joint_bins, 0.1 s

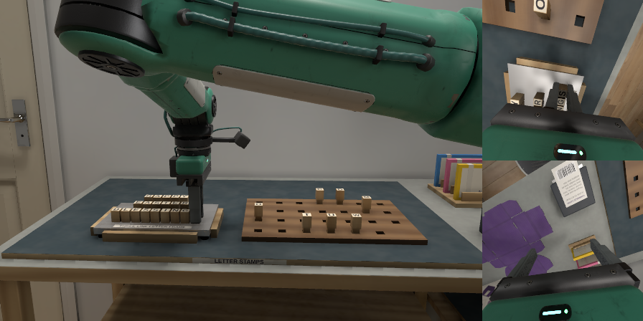R joints 106 8 -87 81 -75 97 -106, 574 64 246, 0 0 -100, 0 100 0, 110. L joints 55 112 -74 99 100 -71 92, 313 723 51, 1 0 -100, -97 -24 -1, 16. Torso joints 577. Base. Camera -357 418 320, 93 30 -22, 30 -95 -1

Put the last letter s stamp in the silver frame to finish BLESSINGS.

128 128 128 128 128 128 128 255 128 128 128 128 128 128 129 67 128 128 128 128
